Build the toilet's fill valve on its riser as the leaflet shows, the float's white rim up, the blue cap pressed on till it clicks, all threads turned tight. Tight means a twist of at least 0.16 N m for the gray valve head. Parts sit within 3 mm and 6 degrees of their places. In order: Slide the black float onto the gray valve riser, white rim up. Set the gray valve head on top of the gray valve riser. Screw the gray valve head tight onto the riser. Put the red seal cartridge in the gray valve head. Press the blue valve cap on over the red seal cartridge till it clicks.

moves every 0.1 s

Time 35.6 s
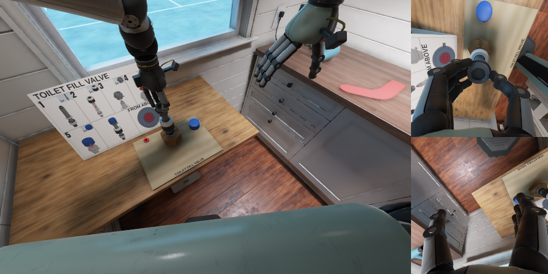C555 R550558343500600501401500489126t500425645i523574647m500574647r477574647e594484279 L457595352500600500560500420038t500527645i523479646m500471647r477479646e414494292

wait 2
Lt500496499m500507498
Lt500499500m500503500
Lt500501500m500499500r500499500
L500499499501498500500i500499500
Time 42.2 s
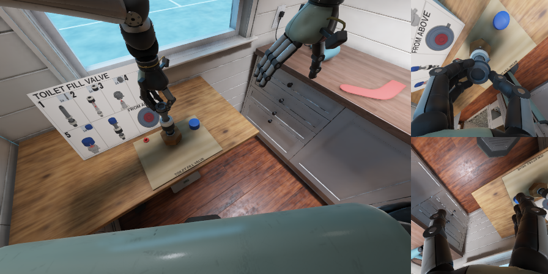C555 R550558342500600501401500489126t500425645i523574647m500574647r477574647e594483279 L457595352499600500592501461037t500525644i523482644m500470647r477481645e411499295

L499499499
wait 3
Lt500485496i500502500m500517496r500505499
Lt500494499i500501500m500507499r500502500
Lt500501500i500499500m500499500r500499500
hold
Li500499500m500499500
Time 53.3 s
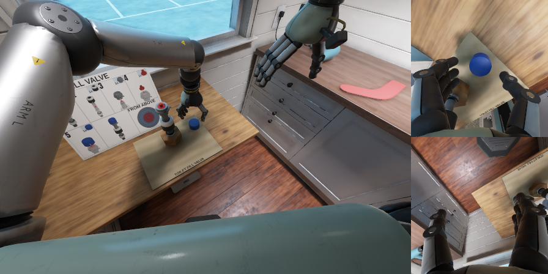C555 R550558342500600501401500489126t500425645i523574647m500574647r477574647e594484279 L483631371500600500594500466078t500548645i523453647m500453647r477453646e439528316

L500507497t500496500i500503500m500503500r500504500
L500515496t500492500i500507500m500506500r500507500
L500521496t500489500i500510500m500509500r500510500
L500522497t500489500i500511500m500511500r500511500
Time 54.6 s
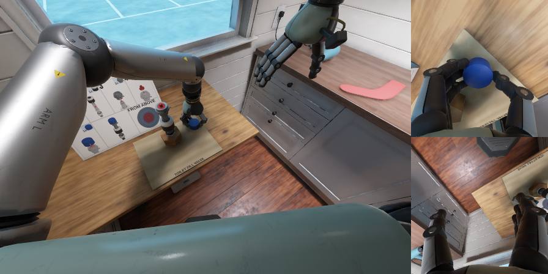C555 R550558342500600501401500489126t500425645i523574647m500574647r477574647e594484279 L483642370500600500594500466049t500531644i523473646m500465646r477474645e440535317

L498487499
L499474498
L499461498
L498453497
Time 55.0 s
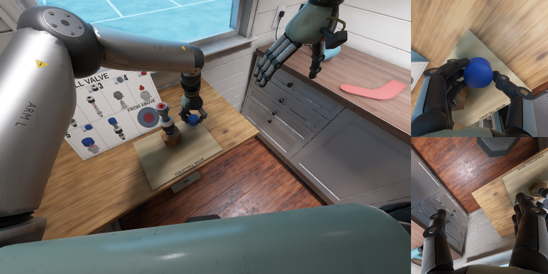C555 R550558342500600501401500489126t500425645i523574647m500574647r477574647e594483279 L483632370500600500594500466048t500531644i523473646m500465647r477474646e438528315

L496452496
L494452496
L492451494
L489452492
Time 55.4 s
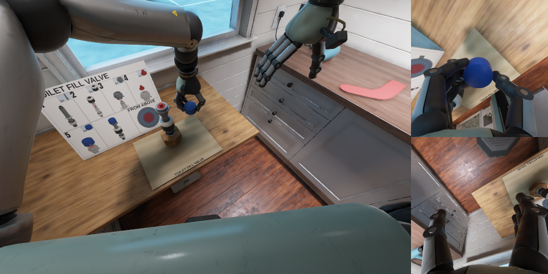C555 R550558342500600501401500489126t500425645i523574647m500574647r477574647e594483279 L481610369500600500594500466048t500531644i523473646m500465647r477474646e435515311

L487453490
L483455488
L479458485
L474464481
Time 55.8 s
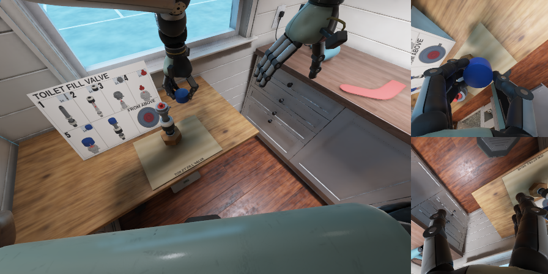C555 R550558342500600501401500489126t500425645i523574647m500574647r477574647e594484279 L474591364500600501594500466048t500531644i523473646m500465647r477474646e428503303

L469470479
L467481477
L467491477
L476498483
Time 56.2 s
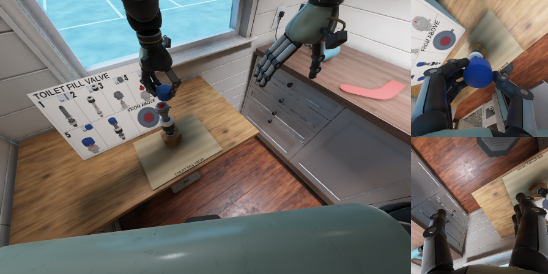C555 R550558342500600501401500489126t500425645i523574647m500574647r477574647e594484279 L460582355500600501594500466048t500531644i523473646m500465647r477474646e414496295

L486501490499500500500
L494501496
L499500499
hold
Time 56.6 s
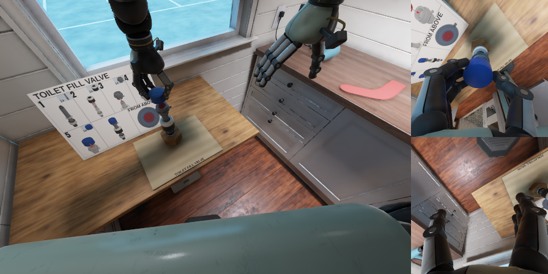C555 R550558343500600501401500489126t500425645i523574647m500574647r477574647e594484279 L456582353500600500594500466048t500531644i523473646m500465647r477474646e411496293

hold
hold
L500507497
L501514496
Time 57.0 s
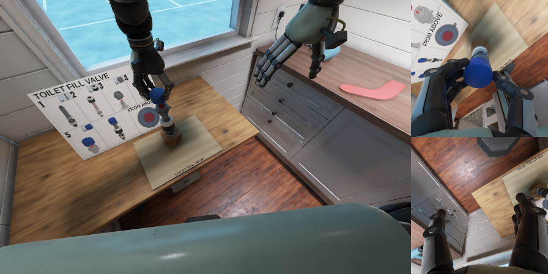C555 R550558342500600501401500489126t500425645i523574647m500574647r477574647e594484279 L457584353500600500594500466048t500531644i523473646m500465647r477474646e410497294

L501516496
L501515498
L500513498
L500511498
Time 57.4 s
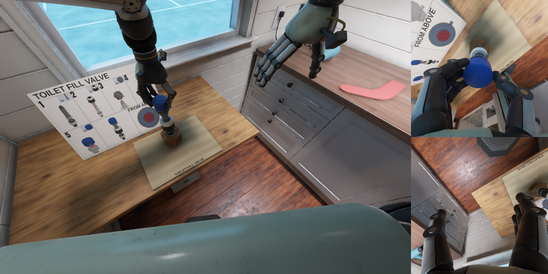C555 R550558342500600501401500489126t500425645i523574647m500574647r477574647e594484279 L457591352500600500594500466048t500531644i523473646m500465647r477474646e409500296

L500510498t500480494i500508498r500508497
L499509499
L499509499
L499511498
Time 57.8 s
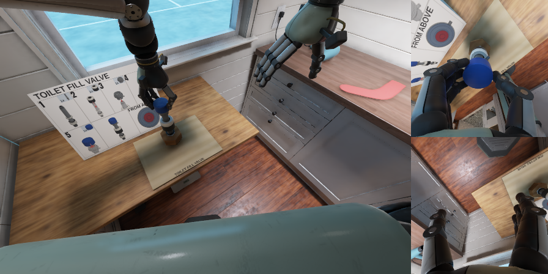C555 R550558343500600501401500489126t500425645i523574647m500574647r477574647e594484280 L457593352500600501594500466048t500531644i523473645m500465647r477474645e408502297

L500510498t500478493m500516497r500507499
hold
L499510499
hold
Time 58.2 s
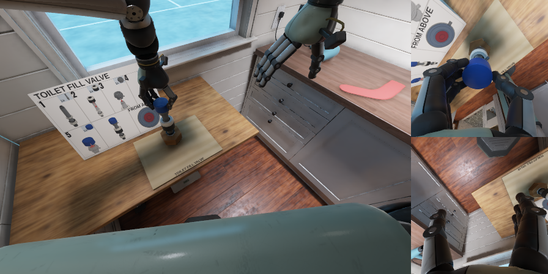C555 R550558343500600501401500489126t500425645i523574647m500574647r477574647e594484280 L457594353499600501594501466048t500530644i523473645m500464646r477473645e409502298

Lt500484496i500507499m500513499r500506499
L499507498t500495499i500502500m500505500r500502500
L499504498t500501500i500499500m500500501r500499500
L499501498m500499500
L499499498t500501500i500499500r500499500
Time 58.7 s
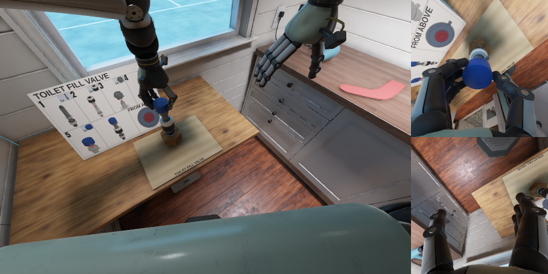C555 R550558343500600501401500489126t500425645i523574647m500574647r477574647e594484280 L457594352499600500594500466052t500532644i523471646m500462647r477472645e409502297

Li500499500m500499500r500499500
Lt500502500i500497500m500497500r500497500
Lt500508501i500490501m500493500r500490501
L499498499t500512501i500485501m500491500r500485501
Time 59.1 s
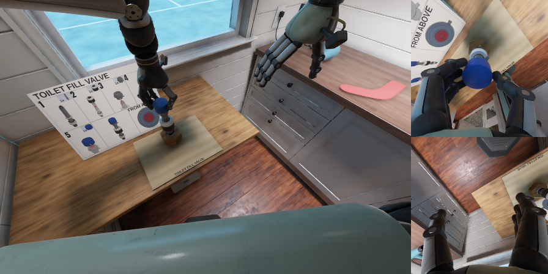C555 R550558342500600501401500489126t500425645i523574647m500574647r477574647e594483279 L457593352500600500594500466057t500534644i523468646m500459647r477468646e408501297

L499494499t500510501i500489501m500494500r500489501
L498488499i500495500m500498500r500495500
L492478497m500501500
L484470495t500501500m500502500
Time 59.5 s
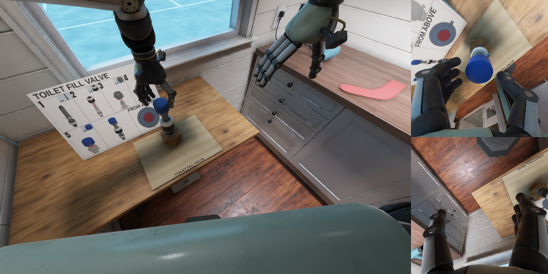C555 R550558342500600501401500489126t500425645i523574647m500574647r477574647e594483279 L456588351500600500594500466072t500543645i523458647m500454647r477458646e408499294

L472471492m500503500
L462477490m500503500
L459481489499500499500
L459483489e483492479
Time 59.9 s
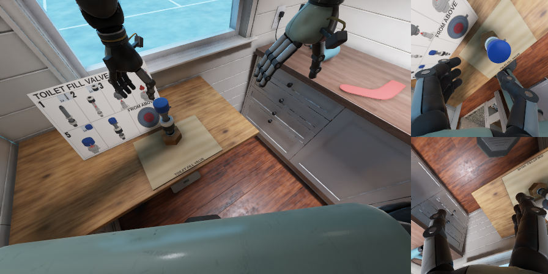C555 R550558343500600501401500489126t500425645i523574647m500574647r477574647e594484279 L441577348501600500594499466069t500543645i523458647m500457647r477458646e399495286

L461483490m500501500e490486477
L466483491e494487479
L477487493
L486492495
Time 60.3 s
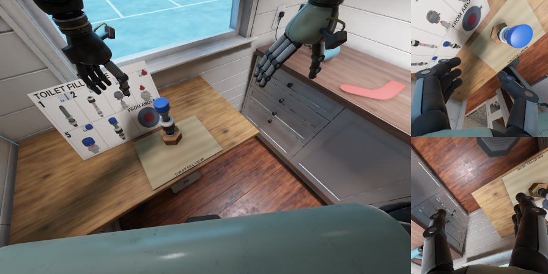C555 R550558343500600501401500489126t500425645i523574647m500574647r477574647e594484280 L427571345501600500594499466068t500543645i523458647m500457647r477458646e395490276

L494496498
hold
hold
hold
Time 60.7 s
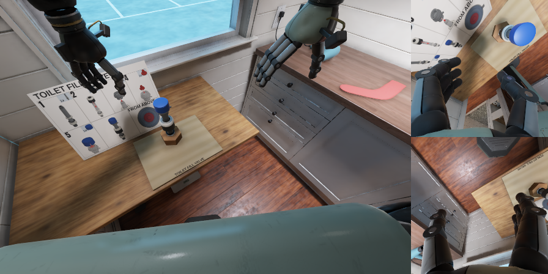C555 R550558343500600501401500489126t500425645i523574647m500574647r477574647e594484279 L425570345501600499594499466068t500543645i523458647m500458647r477458646e394490275

hold
hold
hold
hold
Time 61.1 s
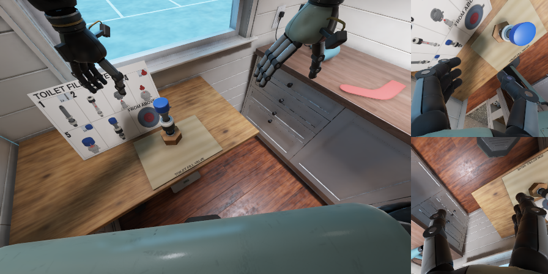C555 R550558343500600501401500489126t500425645i523574647m500574647r477574647e594484279 L425570345501600499594499466068t500543645i523458647m500458647r477458646e395490275

hold
hold
hold
hold
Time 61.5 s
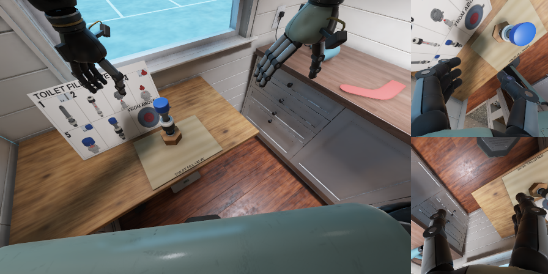C555 R550558343500600501401500489126t500425645i523574647m500574647r477574647e594484279 L425570345501600499594499466068t500543645i523458647m500458647r477458646e395490275

done
